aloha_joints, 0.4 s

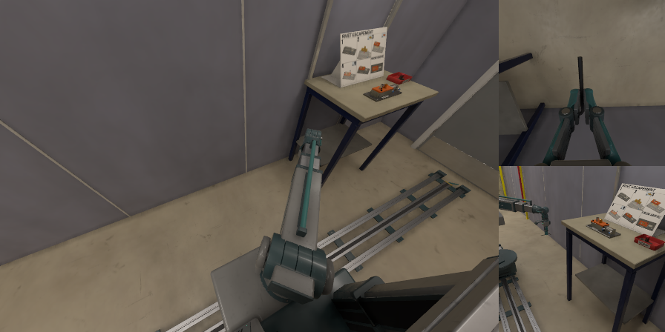R joints 45 86 64 64 -1 -85 135, 465 -417 612, 0 -1 -100, 0 100 -1, 5. Torso joints 393. Base. Camera 24 137 1378, 58 -27 -77, -43 -90 0
[0.785, 1.496, 0.064, 0.064, -0.009, -1.487, 2.353, 0.06, 0.393, 0.000, 0.000, 0.000]

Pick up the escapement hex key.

[0.785, 1.501, 0.064, 0.064, -0.009, -1.492, 2.353, 0.06, 0.435, 0.000, 0.000, 0.000]
